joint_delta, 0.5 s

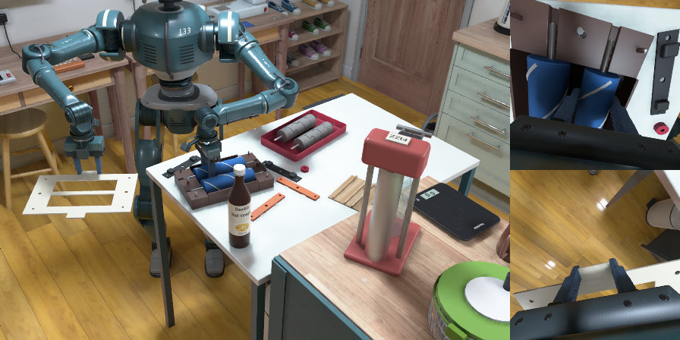R joints 95 35 -107 79 -83 77 -141, 546 -210 109, 1 0 -100, -5 100 0, 49. L joints 66 38 -79 101 -109 90 -2, 441 150 42, -1 0 -100, -90 -44 1, 51. Torso joints 406. Base. Camera 1941 279 1099, -82 2 -57, 1 100 2

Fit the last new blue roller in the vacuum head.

R501501500503498498502490 L500501500499500500498515 B500500500
